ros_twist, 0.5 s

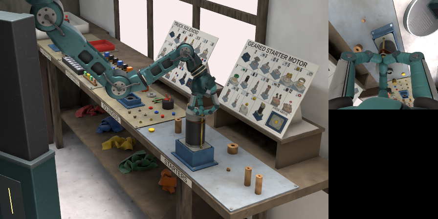R 405 -410 212, 1 -1 -100, -15 99 -1, 3, tips 0 -11 136, 8 5 134, -8 5 133. Base. Camera -1070 -1146 951, 78 48 -40, 52 -85 0

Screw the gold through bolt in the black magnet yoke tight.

twist: {linear: {x: 0.000, y: -0.001, z: 0.012}, angular: {x: 0.02, y: 0.00, z: -1.36}}
gripper: {position: 0.010}
thumb: {thumb_x: 0.000, thumb_y: 0.000, thumb_z: 0.000}
index: {index_x: 0.005, index_y: 0.003, index_z: 0.007}
middle: {middle_x: -0.004, middle_y: 0.002, middle_z: 0.005}
cmd_vel: {linear: {x: 0.000, y: 0.000}, angular: {z: 0.000}}
